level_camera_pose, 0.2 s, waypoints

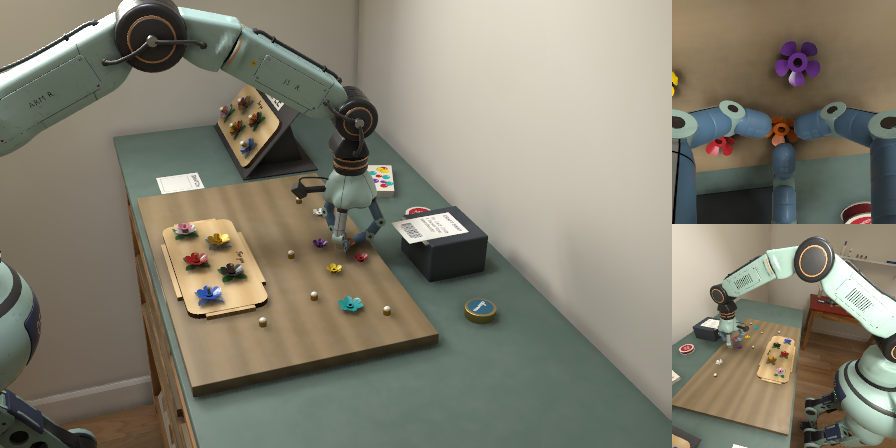R 29 733 1235, -1 100 1, 33 0 95, 19, tips 0 -19 132, 15 9 132, -15 9 132. Base. Camera 761, 0 49 87, 100 -1 0
R507683559499600501533500595019t500500500i500500500m500500500 B500500500

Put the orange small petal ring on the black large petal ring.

R506676558500600501531499595005t500504497i496497498m503496498
